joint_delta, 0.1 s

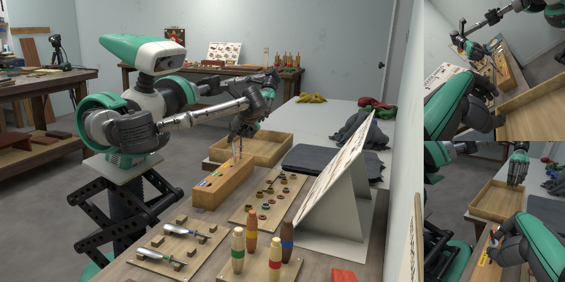R joints 116 34 -88 85 143 -83 -27, 448 -13 158, -52 1 -85, -1 100 2, 0, tips 15 38 124, 16 55 125, 6 44 71, -10 40 63, -21 40 57. L joints 69 91 -40 106 147 -80 -68, 427 291 150, 3 -34 -94, -8 94 -34, 34, tips 15 -22 125, 21 -71 125, 4 -71 126, -12 -72 122, -27 -74 109. Torso joints 136. Base. Camera 901 -1038 524, -43 84 -32, 89 45 0

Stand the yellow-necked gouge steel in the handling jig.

R495499497496504499512500t501502499i501498499m500500500r500500500l500500500 L500500500500500500500499t500500500i500500500m500500500l500500500
